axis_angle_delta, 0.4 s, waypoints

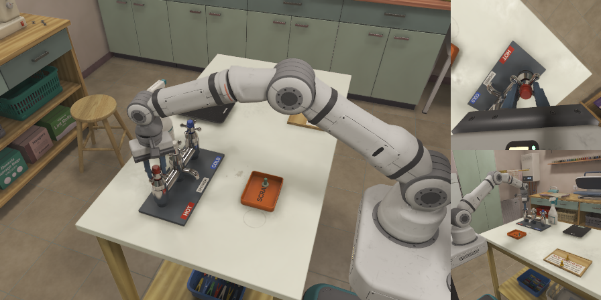R 750 101 154, 0 1 -100, 71 71 1, 31. Base. Camera 279 728 900, 28 -70 -66, -93 -36 -1

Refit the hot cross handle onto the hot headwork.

rotation: -0.20 -0.46 -0.86 0.8; gripper: 5.0
base: 0.0 0.0 0.1
